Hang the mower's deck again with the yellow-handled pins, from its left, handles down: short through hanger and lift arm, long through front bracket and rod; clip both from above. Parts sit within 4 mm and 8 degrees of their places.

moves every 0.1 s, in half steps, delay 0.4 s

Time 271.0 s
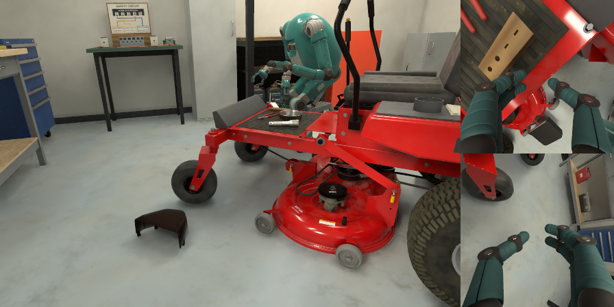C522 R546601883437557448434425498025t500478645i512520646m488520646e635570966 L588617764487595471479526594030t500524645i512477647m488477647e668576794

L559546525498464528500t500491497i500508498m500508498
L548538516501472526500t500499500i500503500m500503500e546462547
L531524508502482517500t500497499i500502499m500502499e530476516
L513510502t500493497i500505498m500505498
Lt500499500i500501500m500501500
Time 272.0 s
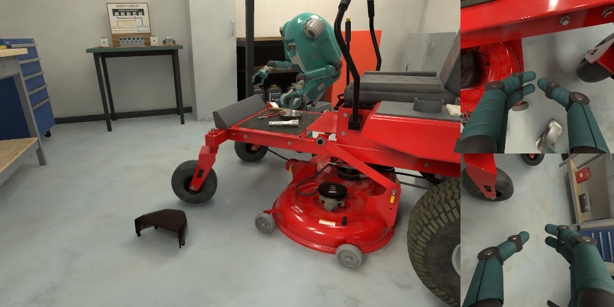C522 R546601883437557448434425498025t500478645i512520646m488520646e635570966 L612633781477585453423514563001t500508642i512490644m488490644e695564830

hold
L499500498
hold
hold
L500502500
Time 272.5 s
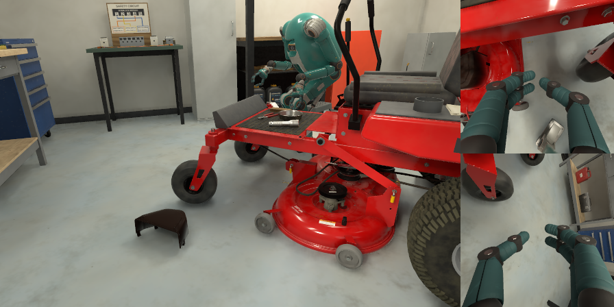C522 R546601883437557448434425498025t500478645i512520646m488520646e635570966 L612633781477585453423514563007t500513645i512488647m488488647e694564830

R500506500 L500506500
R500514500e506514495 L503514500e502510499
R501524502e509524492 L503522500e503520500
R501530502e509530492 L501530502e500526500
R500536500e508534491 L500536500e499532498
R500544500e506538492 L500544500e497536500
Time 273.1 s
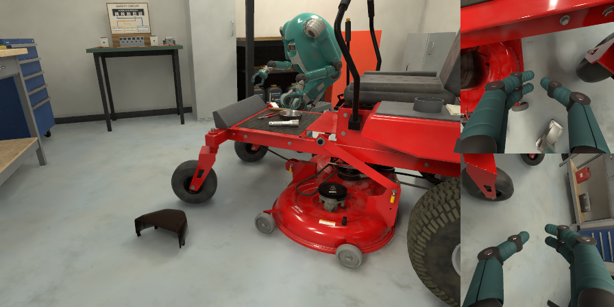C522 R546602883437557448434425497025t500478645i512520646m488520646e635570966 L612634781477585453423514563010t500514645i512487647m488487647e694564830

R500552500e506540492 L500552500e496538501
R500554500502500499500e505540493 L500552500e494538500
R500546500e503538495 L500546500e497536500
R500540500e503538495 L500540500e497534500
R500540500e505538496 L500540500e497536500
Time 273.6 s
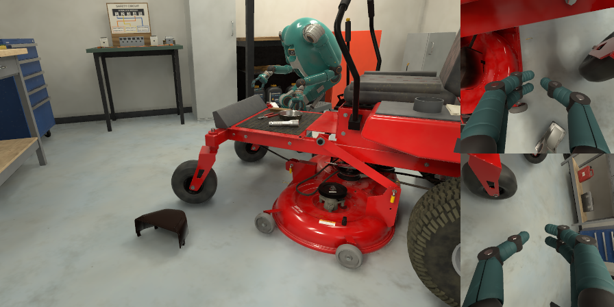C522 R547613883437558448434425497025t500478645i512520646m488520646e638579964 L612644781477585453423514563010t500514645i512487647m488487647e694572829

R500538500e503538497 L500538500e499536498
R500540500e503538497 L500540500e497536500
R498544501e502538496 L500544500e497536500
R498542501e502538496 L500542500e497536500
R500538500e503540497 L501538502e497536500
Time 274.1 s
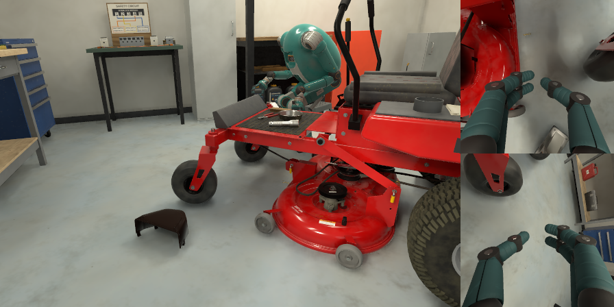C522 R547626883438558448433426497025t500478645i512520646m488520646e639589963 L612657781477585453423514563010t500514645i512487647m488487647e693582829

R500540500e502540496 L500540500e497536500
R500544500e502540496 L500544500e496538498
R499540498e502540496 L498540501500500500500e496538498
R500540500e502540496 L498540501e497538500
R498542501e503540497 L500542500e496538501
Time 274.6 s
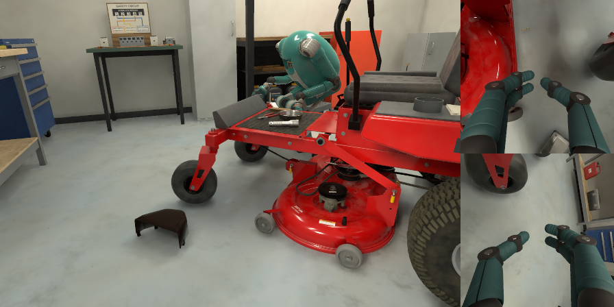C522 R547637883438558448433426497025t500478645i512520646m488520646e640600962 L612668781477585453423514563010t500514645i512487647m488487647e693592829

R498542501e502540496 L499542498e496536501
R499540498e502538496 L499540498e497534500
R499538498e503536497 L500538500e497534500
R500538500e503534497 L500540500e497532500
R500536500e503532497 L498538501e497532500
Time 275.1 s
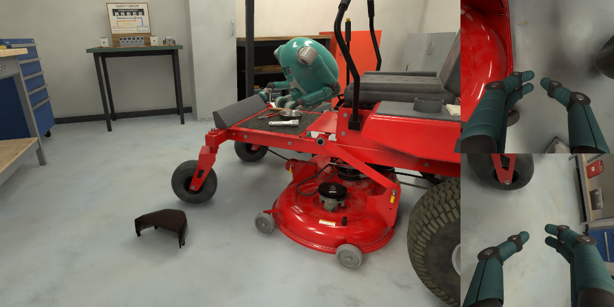C522 R546649883438558448433426497025t500478645i512520646m488520646e640611961 L612680781477585453423514563010t500514645i512487647m488487647e692602829

R498536501498502501500e503532497 L497536500e497530500
R497536500e505530496 L499536498e497530500
R499538498e503530495 L500538500e497528500
R500536500e502528496 L500538500e496528501
R500532500e503524497 L500534500e497526500
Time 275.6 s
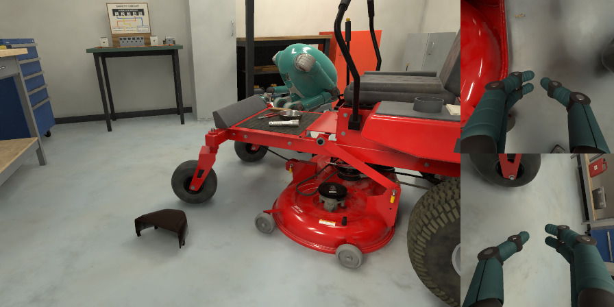C522 R546659883438558448433426497025t500478645i512520646m488520646e641621960 L612690781477585453423514563010t500514645i512487647m488487647e691611829

R500526500e503522497 L500526500e499520498
R500520500e503514497 L500520500e500514500
R500512500e503506497 L500512500e500506500
Re502502496
hold
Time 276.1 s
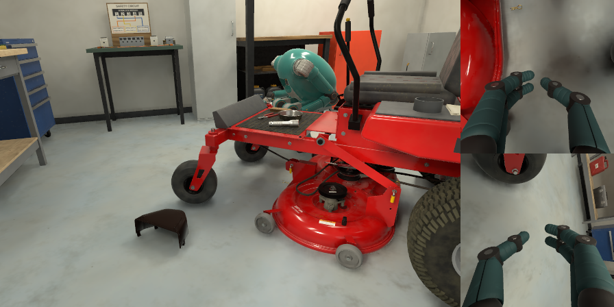C522 R546669882437558448434425498025t500478645i512520646m488520646e641629959 L612700781477585453423514563010t500514645i512487647m488487647e690619829

hold
L498502494498500501500t500499500i500501500m500501500
L484512463493502495500t500495500i500505500m500505500
L468520433487502488500
L462526419487502485500t500495500i500505500m500505500e450560443
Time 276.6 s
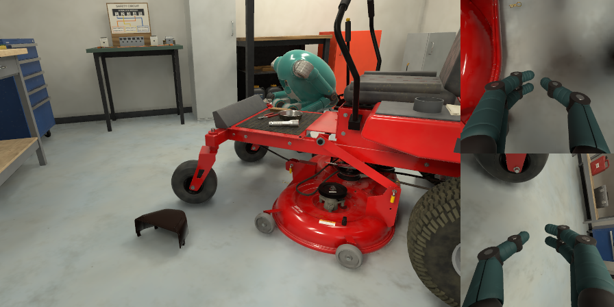C522 R546671883437558448434425498025t500478645i512520646m488520646e642631958 L612702781477585453423514563010t500514645i512487647m488487647e690621829

L462528417488502486500t500495500i500505500m500505500
L463530415491502489500t500499499i500501499m500501499
L465530417495502491500t500494497i500505498m500505498
L466532415498500494500t500489495i500509496m500509496e454532432
L466532418497500497500t500485493i500512495m500512495e454526432
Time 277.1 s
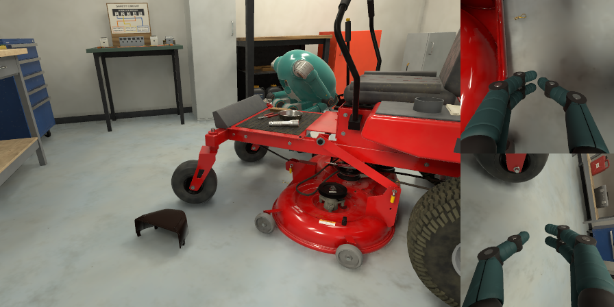C522 R546671883437558448433425498025t500478645i512520646m488520646e642631958 L605707766483583446426526562000t500509645i512492647m488492647e682630821

L466532418t500490495i500509496m500509496e452520436
L468534417t500497499i500503499m500503499e450516440
L470534417t500501501i500500501m500499501e449514441
L470532417e447510442
L470530417497502500500i500501500e446506444
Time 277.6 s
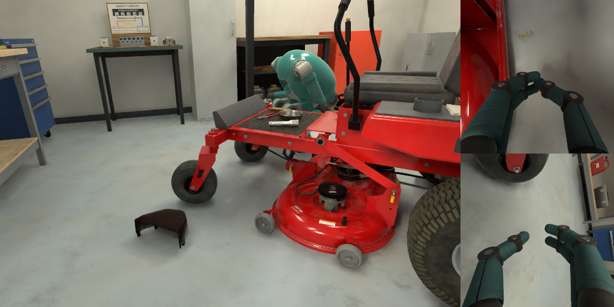C522 R546671882437558448433425498025t500478645i512520646m488520646e642631958 L596716743488581443428533562000t500503643i512497645m488497645e669640804

L471530414496502501500m500502499e441504445
L471530414496502501500e438502447
L473528417496502501500t500498499e435498450
L477524425494502500500
L480518438494502500500
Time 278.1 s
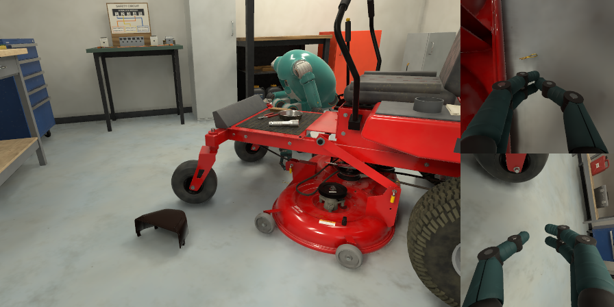C522 R546671883437558448433425498025t500478645i512520646m488520646e642631958 L587725720487580442429534562000t500505645i512496646m488495646e654644787

L485514452496502501500
L491510465
L496506483498500501500
hold
hold
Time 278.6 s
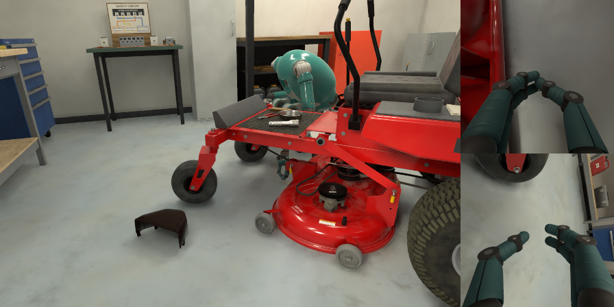C522 R546671883437558448433425498025t500478645i512520646m488520646e642631958 L580731699486577438430536561000t500504644i512496646m488496646e637643775

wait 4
L500502500
L498508501
L498510504
L498510504
L497510503
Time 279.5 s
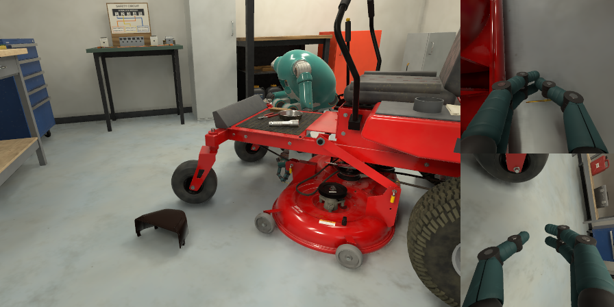C522 R546671883437558448433425498025t500478645i512520646m488520646e642631958 L580732696485576437430536561000t500504644i512496646m488496646e632643773

L498512501
L500512500
L500508500
L500506500
L500506500
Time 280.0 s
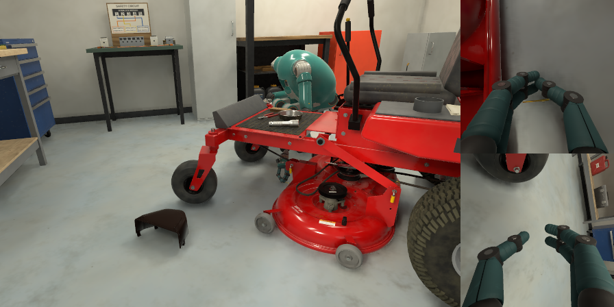C522 R546671883437558448433425498025t500478645i512520646m488520646e642631958 L579735696485576437430536561000t500504644i512496646m488496646e630643773

L500506500
hold
L500500500
hold
hold
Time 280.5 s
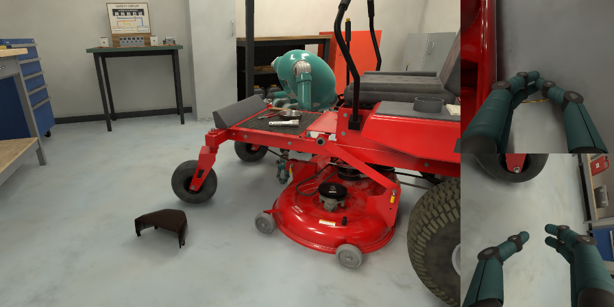C522 R546671883437558448433425498025t500478645i512520646m488520646e642631958 L579737696485576437430536561000t500504644i512496646m488496646e627643773

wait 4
L502500506
L506500513
L509502516
L509502519
L511502522
L513502524
L511502528
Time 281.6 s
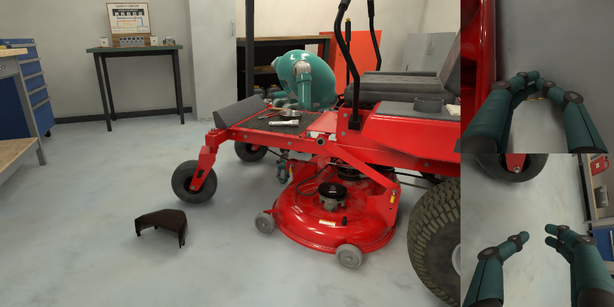C522 R546671883437558448433425498025t500478645i512520646m488520646e642631958 L580737698485576437430537561000t500504644i512496646m488496646e628643774

L513502531m500502500
L515502532
L515502532
L516502534m500502499
L516502534i500502499
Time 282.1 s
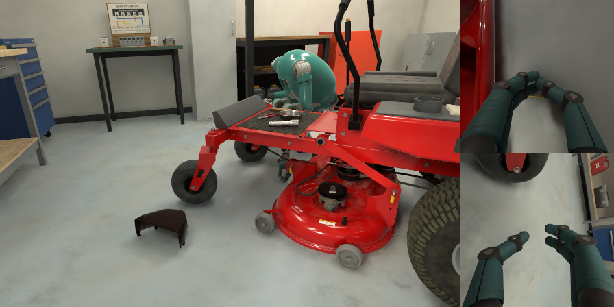C522 R546671883437558448433425498025t500478645i512520646m488520646e642631958 L583737704485576437430536561000t500504644i512496646m488495646e634645779

L516502534
L513502531
L510502521
hold
hold
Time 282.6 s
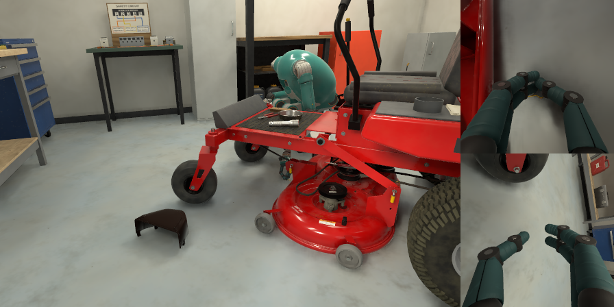C522 R546671883437558448433425498025t500478645i512520646m488520646e642631958 L587737713485576437430536561000t500504644i512496646m488495646e642647786

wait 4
L502502509
L506502519
L512502529
L516502534
L517502541
